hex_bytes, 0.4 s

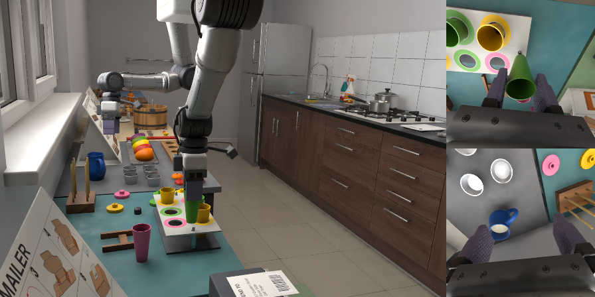R -391 278 1325, 3 99 -15, 12 -15 -98, 94. L -61 324 860, 0 100 -1, 21 -1 -98, 41. Base. Camera 1262, 1 24 97, 100 -4 0

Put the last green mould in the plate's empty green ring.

80080080080080080000068E3D07B48008008009A0800800800
